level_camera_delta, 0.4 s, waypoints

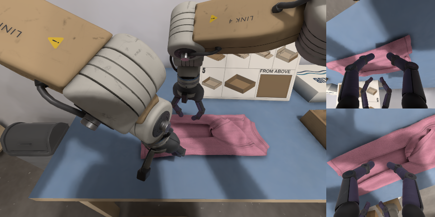R 86 375 337, 11 99 4, 91 -8 -40, 29, tips 0 -23 146, 0 23 147. L 9 374 202, 17 95 27, -94 7 35, 28, tips 0 22 146, 0 -22 147. Base. Head 0 45. Camera 1244, 0 71 70, 100 0 0

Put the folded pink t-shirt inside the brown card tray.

R486500502501493499499i500499500 L511502499500500499501i500500500
